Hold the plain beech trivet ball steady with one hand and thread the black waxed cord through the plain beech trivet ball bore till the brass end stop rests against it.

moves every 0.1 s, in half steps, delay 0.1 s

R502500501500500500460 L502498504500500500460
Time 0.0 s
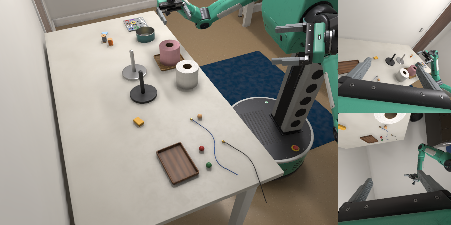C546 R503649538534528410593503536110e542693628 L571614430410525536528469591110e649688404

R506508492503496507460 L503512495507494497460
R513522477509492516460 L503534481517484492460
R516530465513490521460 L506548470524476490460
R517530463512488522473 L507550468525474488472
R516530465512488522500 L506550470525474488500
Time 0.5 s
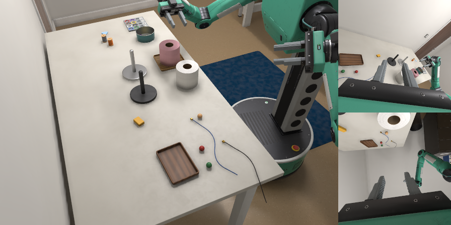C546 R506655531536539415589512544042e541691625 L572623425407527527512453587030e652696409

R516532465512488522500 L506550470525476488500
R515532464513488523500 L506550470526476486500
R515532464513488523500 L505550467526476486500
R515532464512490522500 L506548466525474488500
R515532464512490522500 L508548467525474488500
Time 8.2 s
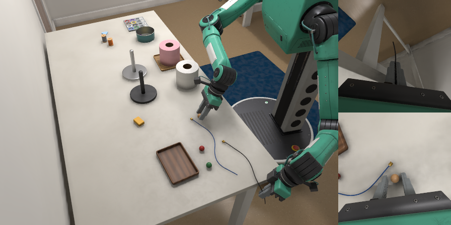C546 R523721459457589485487510599033e544670561 L570732370456590505462486409003e655716430

hold
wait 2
R499502502
R496506502
hold
R499500502
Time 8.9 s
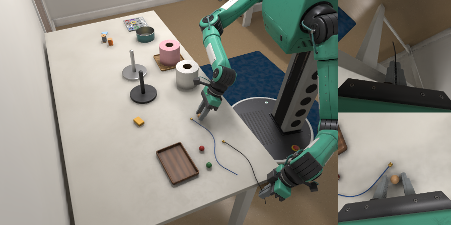C546 R522722459457589485487510599033e545670560 L570732370456590505462486409003e655716430

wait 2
R501500503500500500467 L499456494490512508500
L494414491479522513500e502482479
L486396503477524516500
L475400522478524519500
L468402536479526520500
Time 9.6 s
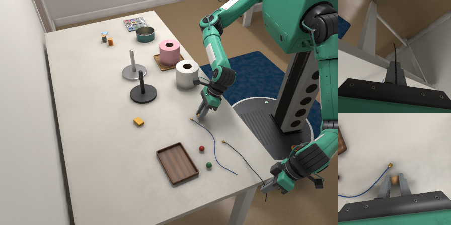C546 R522722459457589485487510599021e545670560 L567715370448585500452470418003e656713426

R502496501 L464406546481526521500
R501480503497498501500 L461406551481526521500
R498462503494496498500 L461406554481526521500e475494488
R488462507488492497500 L461404554481524521500e468492486
R481474507482488495500 L462406556482524519500e470488484
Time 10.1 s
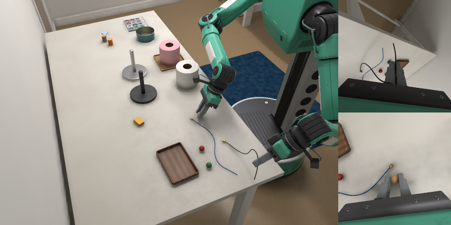C546 R521718460458589481485513598021e542668564 L558690383433574499442446439003e651711423

R476482508480486494500 L462408559482526519500
R478486507480484494500 L465410563482528519500
R478486507480484494500 L469414568482528517500
R477488509480484494500 L470418576483528515500
R476488508480486494500 L474424581484530513500
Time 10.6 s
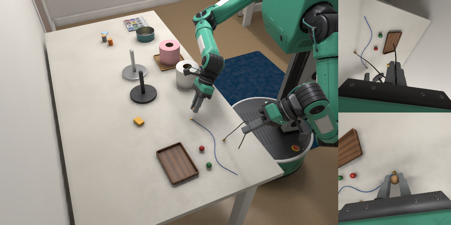C546 R515713461467586461473532591021e537671577 L548666399422563505440428464003e643705417

R476490508480486494500 L476428585482532512500
R474490507480484494500 L482438591482530512500e465478484
R473490508480484494500 L488450596481528511500e470486492
R473490508478486493500 L501476602476526510500e486502503
R472492510480486494500 L510504603473526511500
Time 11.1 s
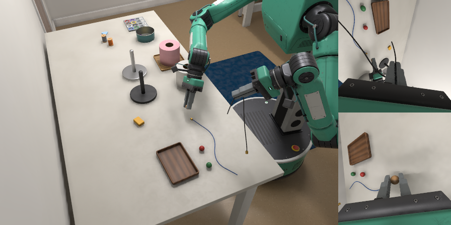C546 R507711463479579442464549579021e535675587 L543650423419556515443418494003e635700413

R470490509480484494500 L504534594473524511500
R471490507480486494500 L490556580475524512500
R482496505488492497500 L476574568475524512500
R495498504 L469582561475524512500
L468586555475522512500
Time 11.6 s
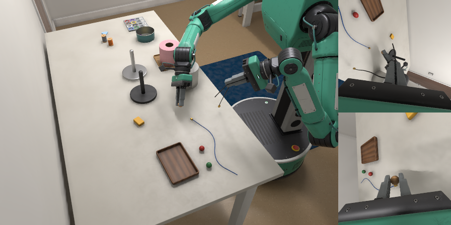C546 R501709464490570429459562567020e535678591 L540664445417552521454415527003e641711423

R503498502500500500500 L468586555476522510500
L465588556476522510500
L465588556475522512500
L468588555475524512500
L468588555475524512500
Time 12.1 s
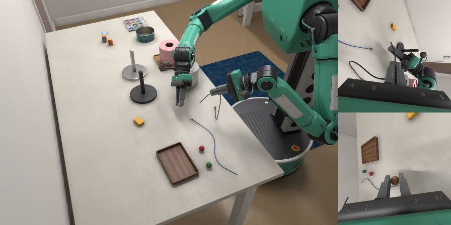C546 R501709464490570429459562567020e535678591 L530687460417548527471420554003e649719433

L466588554475522512500
L468582551479520510500
L480550533487512505500
hold
hold
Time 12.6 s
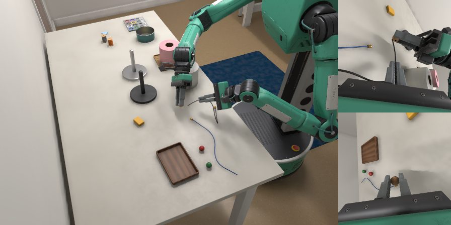C546 R501709464490570429459562567020e535678591 L523705471417546532488430570003e651722438

hold
L502500501
hold
hold
hold
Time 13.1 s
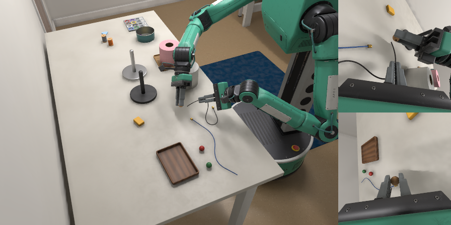C546 R501709464490570429459562567020e535678591 L523705471417546532488430570003e651722438

hold
hold
R508502496502494494500 L501498503499502502500
R514506490503486488500
R517506485505484486500 L502498501
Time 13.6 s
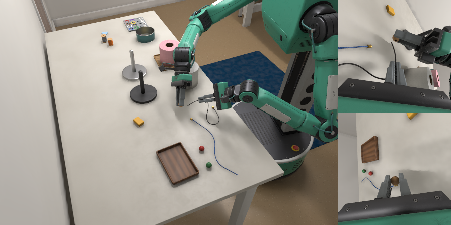C546 R502710463494571429459563566020e535677589 L523705471417546533488430570003e651722437

R516506487503486488500 L502496501
R512502493503490492500
hold
hold
hold
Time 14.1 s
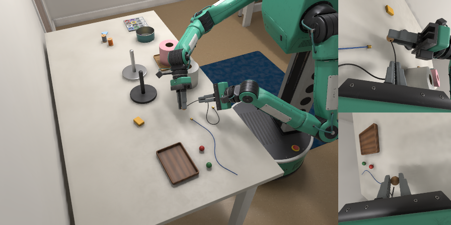C546 R504711461506572431458564564020e536676584 L523705471417546533489430570003e651721437

hold
R502498504
R504498505
R507498504
R508496506
R510496507
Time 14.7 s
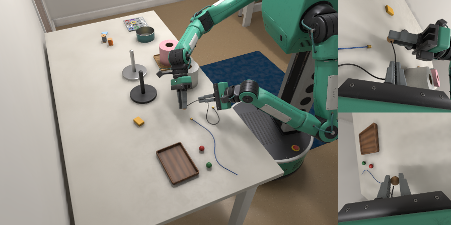C546 R505711461505572431458564564020e536676585 L523705471417546533489430570003e651721437

R508496506 L502500501
R507496504 L498504499500504507500
R503496502 L494508494498510513500
Re503506495 L490508491499510512500
L484506492
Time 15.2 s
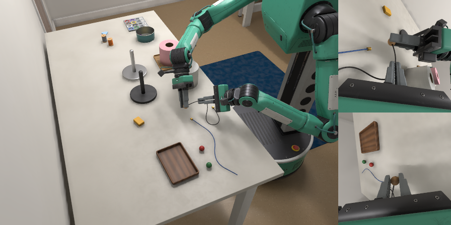C546 R506710462506573431458564564020e536677586 L522707469417541537497430571003e653720435

L482504495501502498500
L481502497500500493500
L479500495501498488500
L477500494503498485500
L478500497503496485500
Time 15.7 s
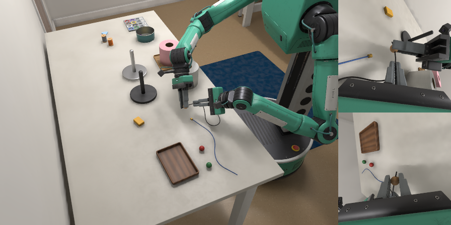C546 R506710462506573431458564564020e536677586 L516708468420546538492429570003e644719433

L481500497503496488500
L488498499503498492500
hold
hold
L502500501
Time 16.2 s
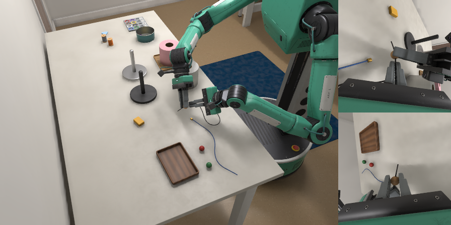C546 R506710462506573431458564564020e536677586 L513708467422551537486428568003e639719433

L502500501497500501511
hold
L501498503500500500500
hold
L503496499
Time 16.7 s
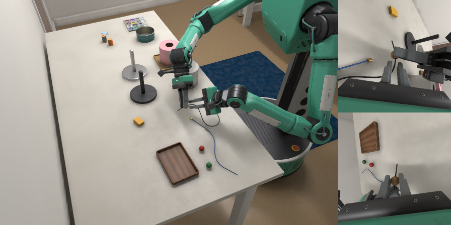C546 R506710462506573431458564564020e536677586 L513708467422551537486429569014e639719433

L510486485502500497500
L516476470504500493500
L516470462507500490500
L510472463506500487500
L489482466511500481500
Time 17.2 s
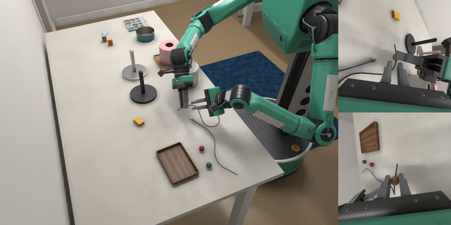C546 R506710462506573431458564564020e536677586 L515703459426555539480427566014e639714427

L467490473515502474500
L454496479517502471500
L452498482516500470500
L452500485516500470500
L456502490516502472500
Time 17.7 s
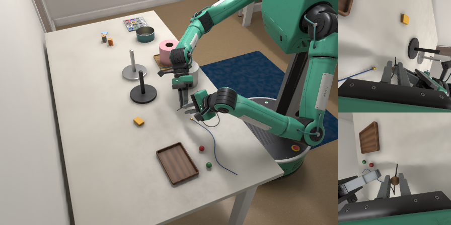C546 R506710462506573431458564564020e536677586 L504702453443566549461426555014e619707423

L469510506513500477500
L484522520508500484500
L496526531505500489500
L499524531503500492500
L501514520
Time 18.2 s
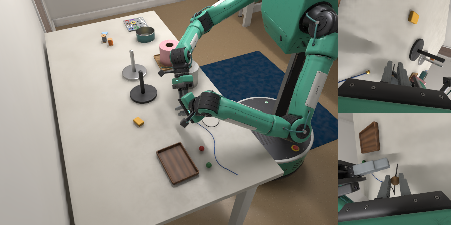C546 R506710462506573431458564564020e536677586 L499707457453570554451428549014e611706426

L502504508
hold
hold
L499504509501502506500
L497508515500506510500
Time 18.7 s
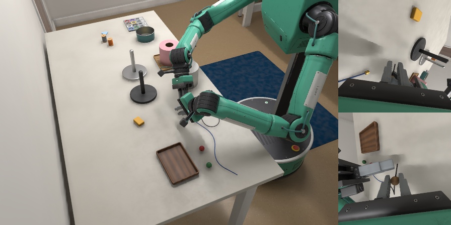C546 R506710462506573431458564564020e536677586 L499708458453569555452428549014e611707427

L496508517501508513500
L496506517502508511500
L498504511500504507500
hold
L502498501500500500500
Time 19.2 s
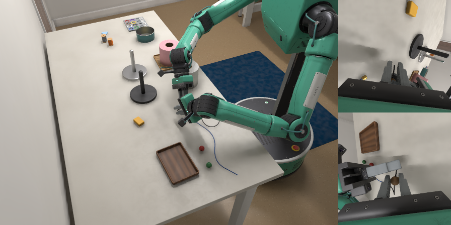C546 R506710462506573431458564564020e536677586 L498710461450565558460424551014e612709428

L503498502
L502498501500500500497
L502498501500500500496
hold
hold
hold
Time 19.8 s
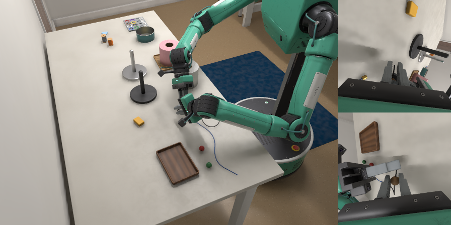C546 R506710462506573431458564564020e536677586 L498710461451565558460424551009e612709428

L501500503500500500497
hold
L502498504499500502497
hold
L502498501
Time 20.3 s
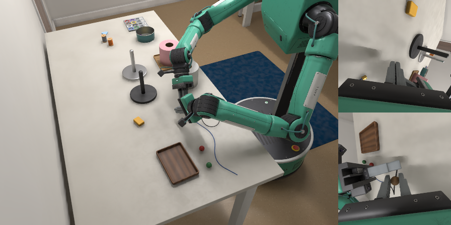C546 R506710462506573431458564564020e536677586 L498710461450565558460424551001e613709428

L498500499
L487502491
L472502481498500499500
L458498462487502501500
L449494446478504504500e451466494
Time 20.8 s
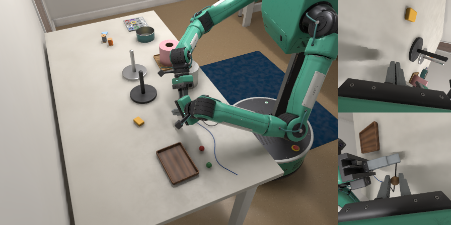C546 R506710462505573431458564564020e536677586 L492710456451567556461426554001e607706428

L445492434472504505500e448460491
L445494431468504505500e449454490
L448494431465504505500e453454490
L449496429464504507500
L450500430464502507500
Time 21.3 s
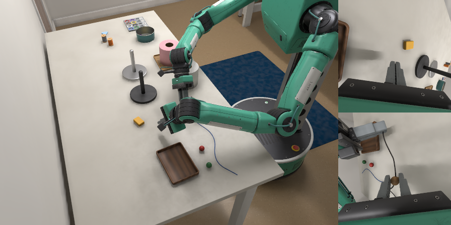C546 R506710462505573431458564564020e536677586 L477709438449577537467442575001e594694426

L449502432464502507500
L449504432465504505500
L449502432465504505500
L450502435464504507500
L450502435464504507500
